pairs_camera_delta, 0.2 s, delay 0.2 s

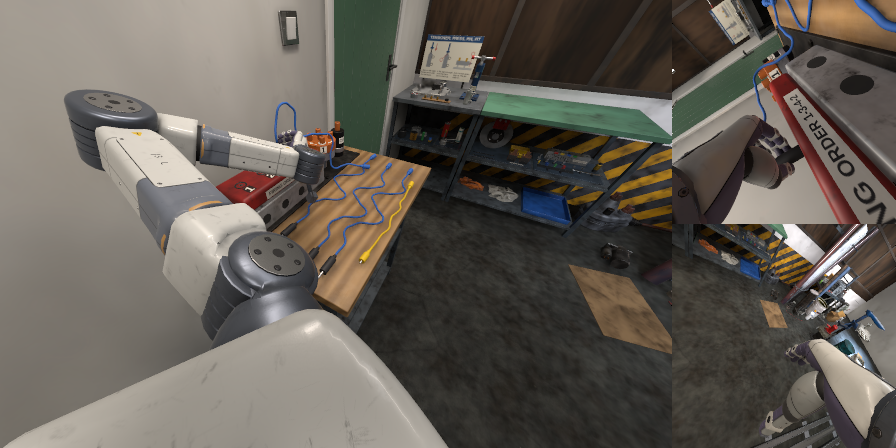R 522 220 267, 0 73 69, 90 -30 32, 96, tips 15 -12 123, 21 106 124, 4 106 125, -13 107 122, -28 104 102. L -174 -225 694, -84 -22 49, -52 56 -65, 14, tips 13 -34 124, 21 -63 127, 5 -62 126, -12 -56 122, -27 -55 109. Base. Head 64 43. Camera 482, 0 -73 -69

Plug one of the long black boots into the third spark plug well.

R: position x=+0 y=+1 z=+0 | L: position x=+1 y=+0 z=-1 rotation rx=-0.2 ry=+0.0 rz=+0.0 grip=+23 thumb thumb_x=+2 thumb_y=+14 thumb_z=+0 index index_x=+1 index_y=-11 index_z=-2 middle middle_x=-1 middle_y=-11 middle_z=-1 ring ring_x=-1 ring_y=-15 ring_z=+0 little little_x=-1 little_y=-18 little_z=+0 | base forward=+0 left=+0 turn_left=+0.0
